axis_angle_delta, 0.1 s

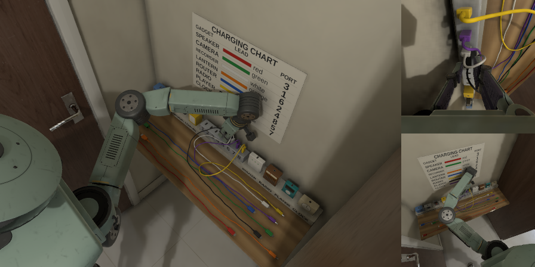R 774 6 100, 7 34 -94, -100 0 -8, 23. Base. Camera 232 -410 960, 43 44 -79, 73 -69 1

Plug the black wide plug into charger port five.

position: 0.0 -0.1 0.3; rotation: 0.01 0.84 0.54 0.1; gripper: 2.5
base: 0.0 0.0 0.0
